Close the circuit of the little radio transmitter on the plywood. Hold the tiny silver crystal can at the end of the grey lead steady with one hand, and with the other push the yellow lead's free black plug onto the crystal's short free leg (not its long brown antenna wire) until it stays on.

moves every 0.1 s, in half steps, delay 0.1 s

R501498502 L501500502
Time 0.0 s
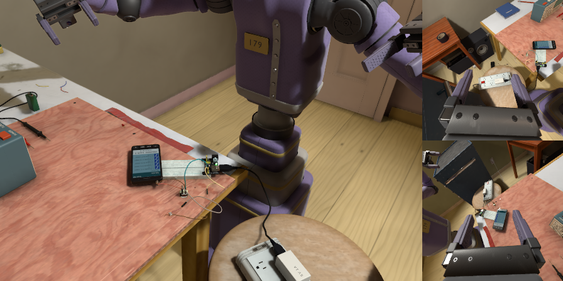C535 R439550409558538428418532452068e449554480 L557543357421547462475532591068e614570392

R508504500501498502500 L498506501500502498500
R517514496503498505491 L491518502501506496500
R532528487508496510500 L479542503502512492500
R548542481513492516483 L468566504503520486500
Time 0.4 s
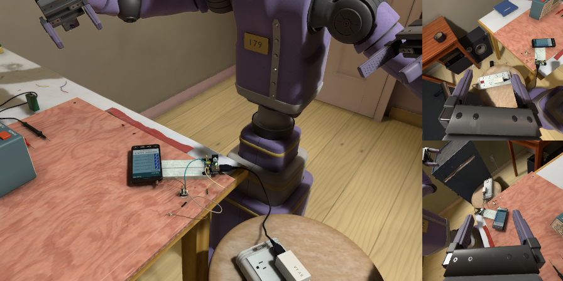C535 R442554407557543430418530451060e449555480 L554548357420550466481532593068e614571393

R560552476516490518500 L460580504504526483500
R565556473518490519493 L457588506505526481500
R565558473519490521500 L455590505505526481500
R565558473519490521492 L455590505505528481500
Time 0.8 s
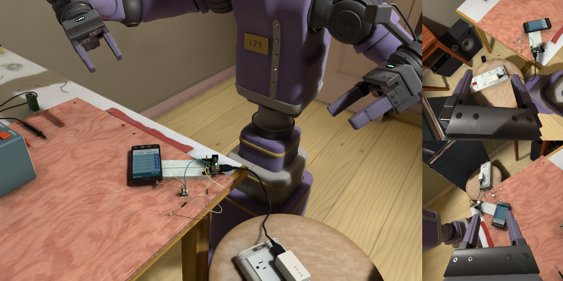C535 R456566401555560441418525449044e450557478 L544567357423562484504530595068e613573394

R565558473517490521500 L455588505505528481500
R565558473517488521493 L455584507505528481492
R564558475519488521500 L455574513505528481500
R564556475519490521491 L453560521505526479487
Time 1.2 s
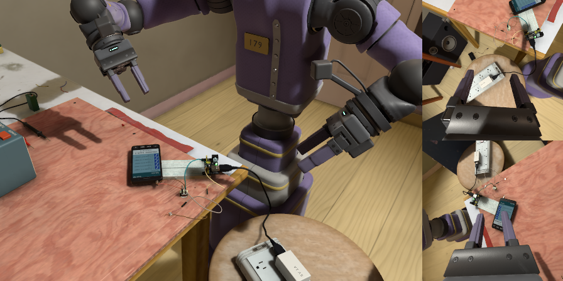C535 R470580395548576456419519445030e451561469 L534586359432573503528523593060e611569387

R564554475517490521500 L454550528505526479500
R562554476516490518500 L452542533505528481490
R548544481513492516500 L450538535505528481500
R532528487510494511500 L447538536505528481488
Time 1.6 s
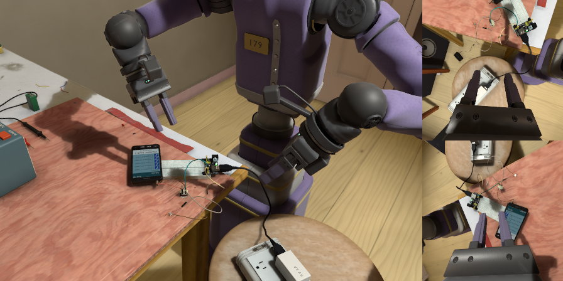C535 R483591389539587469420515441021e454564457 L523596365446582519550513586041e598572378

R517514496505498505500 L447536536505528481500
L450534533503528480500
L460528527502522484500
L474518520502514490500
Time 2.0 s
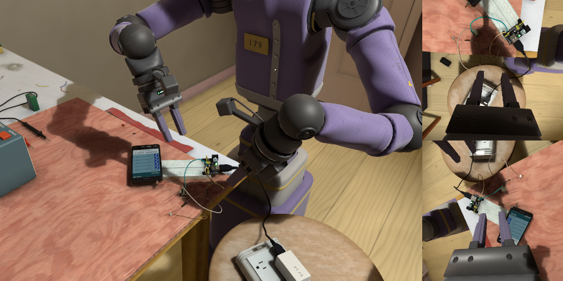C535 R485593388537588471421514441021e455564455 L513604371462587530566503575029e584576375

R501498502 L487508511501508496500
L497502505
L501500502500500500500
hold
hold
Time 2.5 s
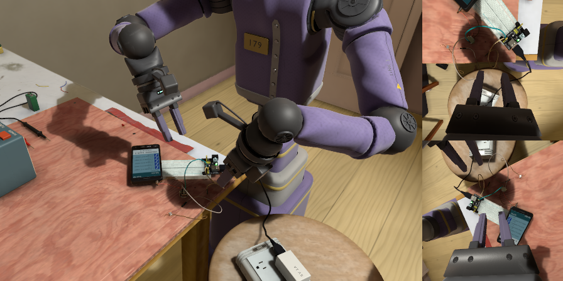C535 R485593388537588471421514441021e455564455 L510606373467588533570500571029e578577375

hold
hold
R501498504 L501496502
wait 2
R501498502 L501500504500500500496
L499506506
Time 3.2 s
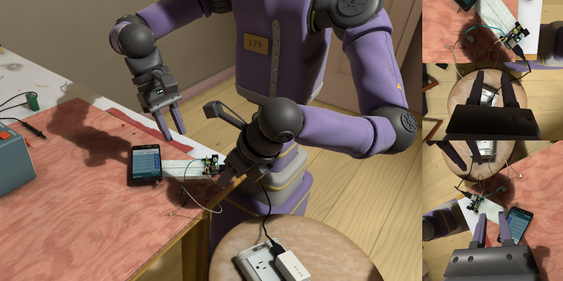C535 R485593388537588471421514441021e455564455 L510605373467588533570500571029e578577375

L496512507
L493522511
L490530514
L488532514
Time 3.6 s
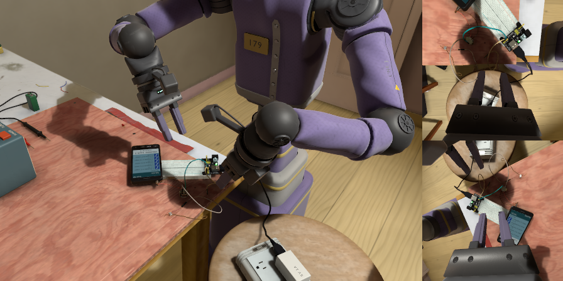C535 R485593388537588471421514441021e455564455 L509610375467588533570500571025e577579376

L489528512500500500494
L494518509
L498508508
hold
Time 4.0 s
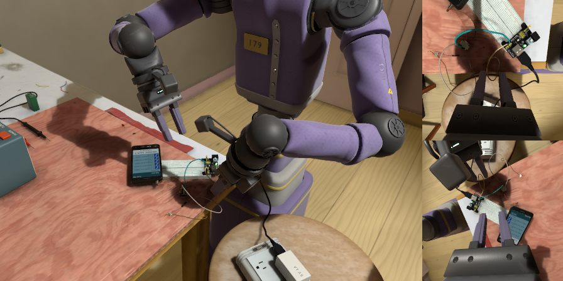C535 R485593388537588471421514441021e455564455 L506615376467588533570500571019e576581377

hold
L502498500500500500494
hold
hold
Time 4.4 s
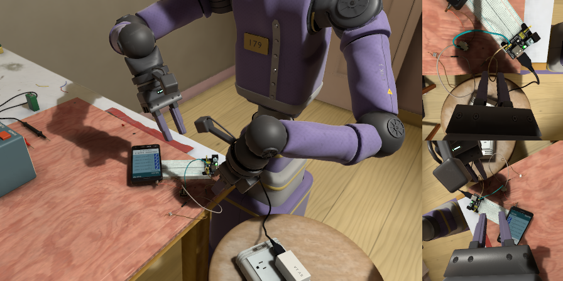C535 R485593388537588471421514441021e455564455 L506615377467588533570500571013e576581378

hold
L501498502500500500493
L501498502500500500493
L500498502500500500505
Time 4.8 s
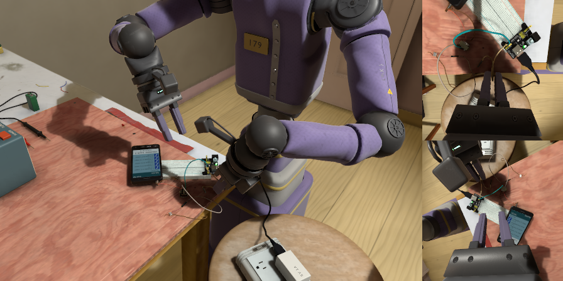C535 R485593388537588471421514441021e455564455 L507615377467588533570500571003e576581377

hold
hold
hold
L501500502500500502495
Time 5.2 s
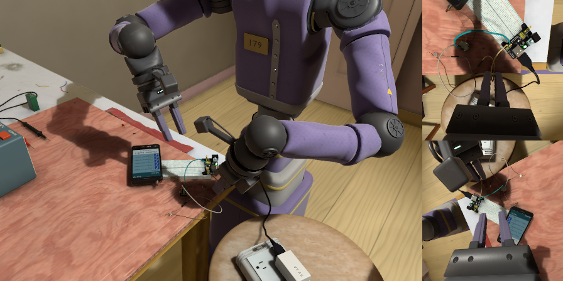C535 R485593388537588471421514441021e455564455 L506615377467588533570499571007e575581377

hold
hold
L501498502
hold
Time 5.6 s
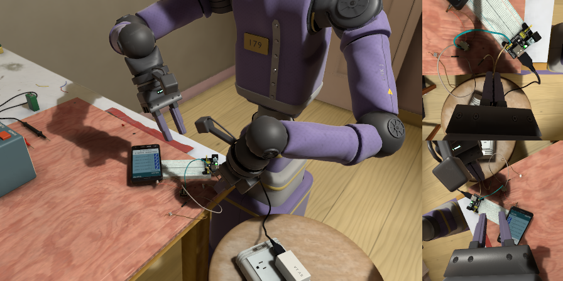C535 R485593388537588471421514441021e455564455 L506615377466588533570500571001e576581378

hold
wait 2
R507500498 L501498502499498504500
R512502493 L500498502499494510500
R518504486 L500498502499490518500
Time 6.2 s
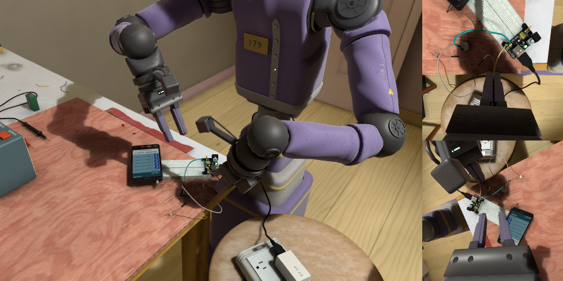C535 R486594387537588471421514441021e455565454 L506615377462587532568503573001e578581378

R524506479 L500498502498486524500e530516520
R529508474 L498498501499484529500
R529512474 L498498501498484531500
R524516479 L498496501498484531500
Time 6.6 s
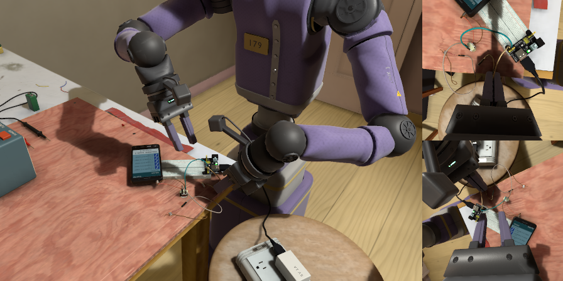C535 R492596381537588472421514441021e459566448 L506615377442577526558516580001e586584383

R520520485 L498496501498484531500
R517524490 L497498503498484531500
R514524493 L497498503498484531500
R507518496 L498498501498484531500
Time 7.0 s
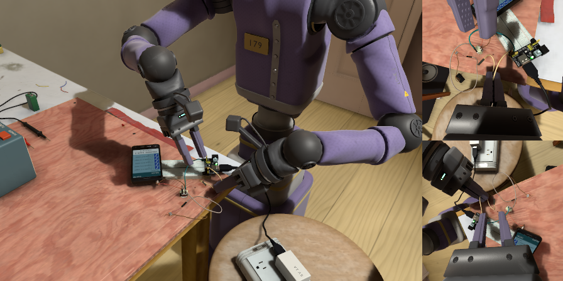C535 R496601378537588471421514441021e461568445 L505615377423561517542529586001e594587390

R505512497 L498498501498484531500
R504504501 L497496503499484529500
L497498503499486527500
L500498502499488520500
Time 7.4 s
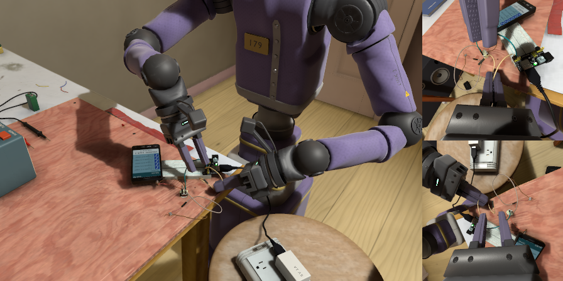C535 R497603378537588471421514441021e462569444 L504614376410543507524537590001e598589398

L500498502499492512500
hold
hold
R501504502498500500500
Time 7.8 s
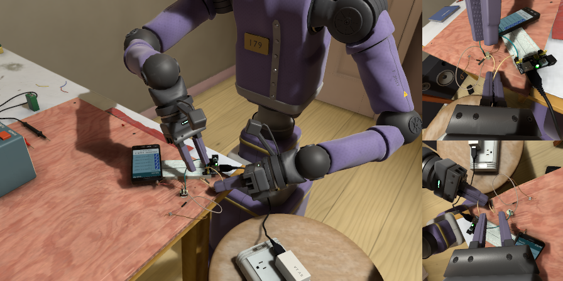C535 R496603378537588471421514441021e462569444 L504614376407538503519538590001e598590400

R504508501497500497493
R507514498495500497500
R509520496493502494495
R509522496493502494500
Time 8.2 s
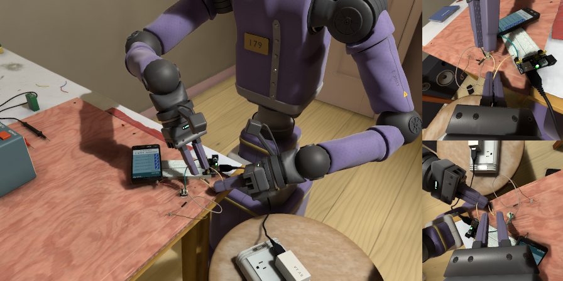C535 R498606377540586468421514441012e463571446 L504614376408538503519538590001e598590400

R509518496493500496500
R507512498
R504506501
R501502502
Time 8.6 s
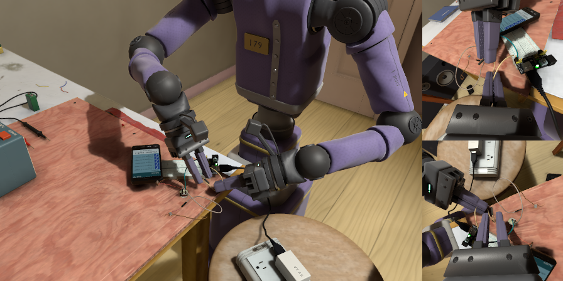C535 R499610376541584465421514440012e464573446 L504614376408538503519538590001e598590400

hold
hold
R501498502500500500496
hold
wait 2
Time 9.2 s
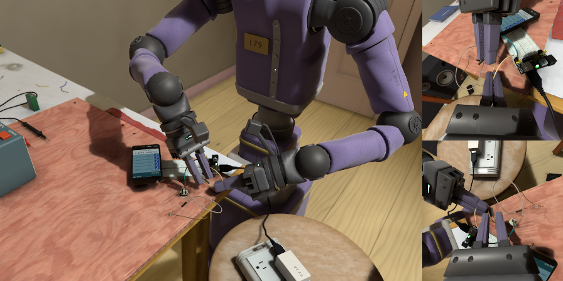C535 R499610376541584466421514440006e464574446 L504614376408538503519538590001e598590400

R499498504500500500495
hold
hold
hold
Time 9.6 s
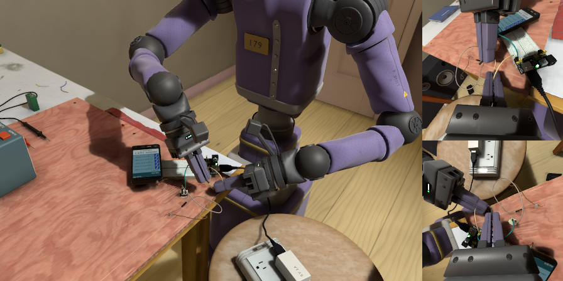C535 R499610376541585466421514440002e464573446 L504614376408538503519538590001e598590400

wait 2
L500498502500500502507
hold
L501498502
hold
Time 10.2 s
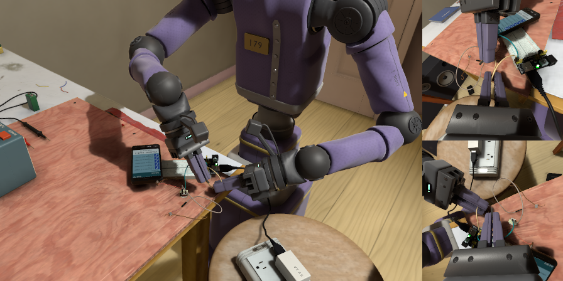C535 R499610376541585466421514440002e464573446 L504614376407537503519539590006e598590400

L500498502500500500508
hold
hold
hold
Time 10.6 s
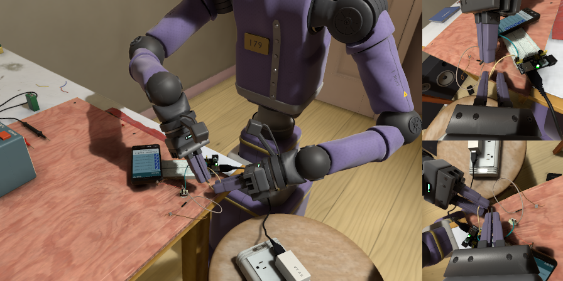C535 R499610376541585466421514440002e464573446 L504614376407537503519539590014e598590400

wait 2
L505496503
L514494503
L522490502500500498500
L530484497503500497500
R501498502498500500500 L526478486508500492500
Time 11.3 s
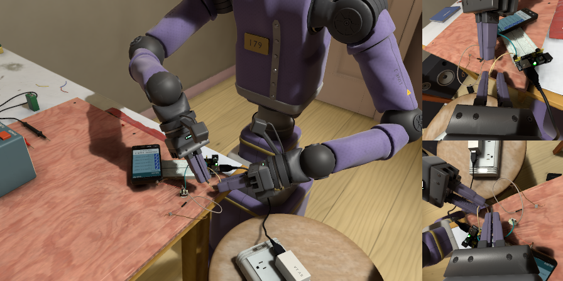C535 R499610376541585466421514440002e464573446 L508613376408538503519538591014e603587400

R501498502495502503500 L515478475514498485500
R500500502490504508500 L504476466518498480505
R500500502484508513500 L498476460520498476500
R500498502479510517500 L494476459523498475510
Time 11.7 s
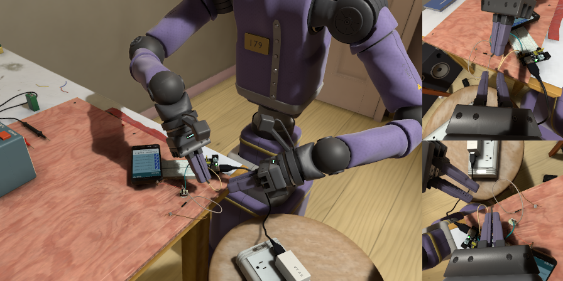C535 R499610376538584462420510441002e464574447 L511609371412547507522527594014e602584394

R500498502474512520500 L492474457523498475500
R501498502472512520500 L491476461519496474500
R501498502474512520500 L487482468517492473500
R501496502474512520500 L482490475511486474504
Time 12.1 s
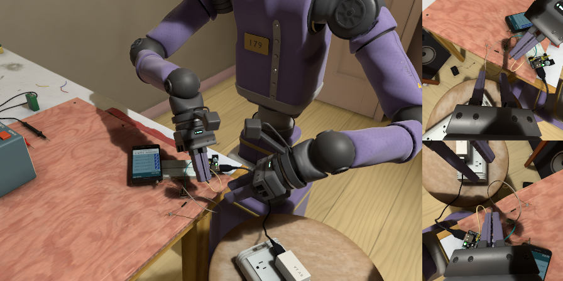C535 R499610375520579442415485450002e464578453 L509603360424563515522504597024e592579381

R500498502474510520500 L475498483504480474500
R500498502479508517500 L472502489501478473500
R500496502485508511500 L471502491501478473500
R501498502490504506500 L471504491501478473505
